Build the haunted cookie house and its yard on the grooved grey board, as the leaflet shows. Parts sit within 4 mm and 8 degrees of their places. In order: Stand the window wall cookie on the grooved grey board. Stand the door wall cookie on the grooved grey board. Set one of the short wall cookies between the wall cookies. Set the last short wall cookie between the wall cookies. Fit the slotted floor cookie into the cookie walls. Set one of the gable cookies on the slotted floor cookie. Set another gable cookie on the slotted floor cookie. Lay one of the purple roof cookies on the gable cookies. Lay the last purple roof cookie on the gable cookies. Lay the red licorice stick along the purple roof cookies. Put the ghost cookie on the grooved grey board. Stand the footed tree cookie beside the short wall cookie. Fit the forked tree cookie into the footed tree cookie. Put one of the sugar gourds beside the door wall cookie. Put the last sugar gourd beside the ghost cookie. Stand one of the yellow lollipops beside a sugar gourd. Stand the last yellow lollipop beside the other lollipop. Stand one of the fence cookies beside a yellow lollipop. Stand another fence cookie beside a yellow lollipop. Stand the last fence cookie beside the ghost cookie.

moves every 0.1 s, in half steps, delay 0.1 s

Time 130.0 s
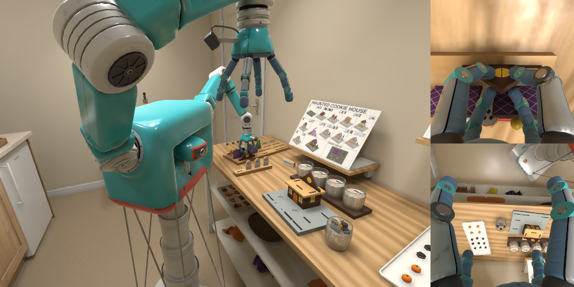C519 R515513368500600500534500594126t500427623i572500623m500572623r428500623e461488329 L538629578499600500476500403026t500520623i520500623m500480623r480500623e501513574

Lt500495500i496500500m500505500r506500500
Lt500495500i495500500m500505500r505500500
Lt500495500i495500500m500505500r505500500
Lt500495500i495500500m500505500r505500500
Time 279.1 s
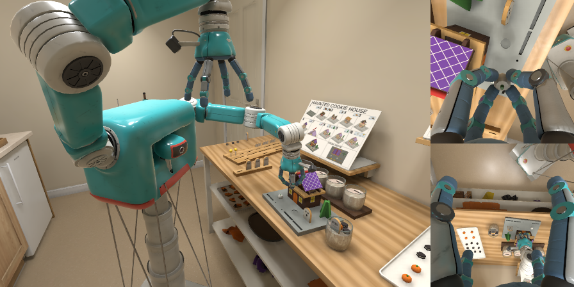C519 R497513374500600500535500594126t500427623i572500623m500572623r428500623e442488336 L565613438513598514479517404017t500516623i515500623m500485624r485500623e537558500

L500594492m498509496
L499574501m498509496
L499548501m498509496
L499522501m498509496
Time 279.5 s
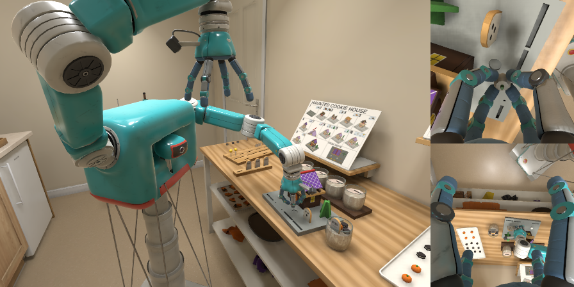C519 R497513375500600500535500594126t500427623i572500623m500572623r428500623e442488336 L565630437513598514478516404017t500516623i515500623m500485624r485500623e535566497

Lm498509496
Lm498509496
Lm498509496
Lm498509496
Lm498509496
L504502504m498509496
L509514510m498509496
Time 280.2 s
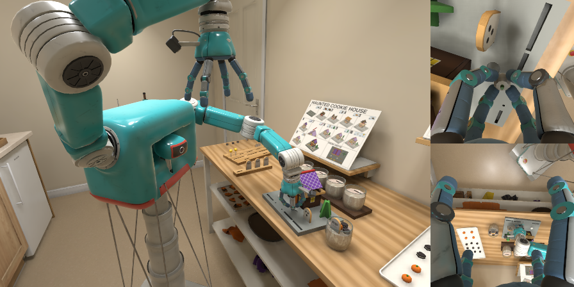C519 R497513375500600500535500594126t500427623i572500623m500572623r428500623e442488336 L565631437513598513478516404017t500516623i515500623m500485624r485500623e535566497

L515522516m498509496
L518524517m498509496
L512522513m498509496
L503516506m498509496
